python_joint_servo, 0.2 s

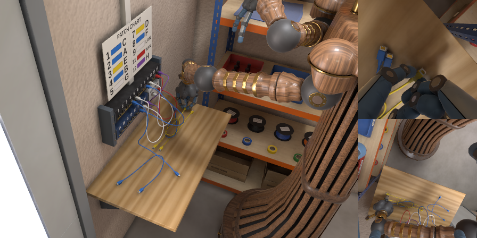R joints -72 103 57 136 -132 -114 -138, 357 -167 592, -20 15 -97, 43 90 5, 195, tips 0 -118 175, 118 0 175, 0 125 171, -125 0 171. L joints -11 74 -110 55 -92 64 -25, 669 -215 35, 0 -2 -100, -7 -100 2, 0, tips 0 -21 148, 16 0 182, 0 24 105, -11 -1 179. Torso joints 479. Base. Camera 266 1226 1254, 22 -72 -66, -94 -34 5
right.servo_j([-1.262, 1.796, 0.989, 2.374, -2.304, -1.981, -2.417])
right.gripper.move(0.195)
right.move_thumb(0.000, -0.118, 0.175)
right.move_index(0.118, 0.000, 0.175)
right.move_middle(0.000, 0.125, 0.171)
right.move_ring(-0.125, 0.000, 0.171)
left.servo_j([-0.188, 1.288, -1.916, 0.954, -1.614, 1.111, -0.444])
left.gripper.move(0.000)
left.move_thumb(0.000, -0.021, 0.148)
left.move_index(0.016, 0.000, 0.182)
left.move_middle(0.000, 0.024, 0.105)
left.move_ring(-0.011, -0.001, 0.179)
torso.move(0.479)
base.move(0.000, 0.000, 0.000)

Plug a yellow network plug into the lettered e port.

right.move_thumb(0.000, -0.119, 0.175)
right.move_middle(0.000, 0.124, 0.171)
left.servo_j([-0.159, 1.313, -1.951, 1.062, -1.675, 1.080, -0.339])
left.move_thumb(0.000, -0.026, 0.141)
left.move_index(0.005, 0.000, 0.176)
left.move_middle(0.000, 0.025, 0.111)
left.move_ring(0.002, -0.001, 0.172)
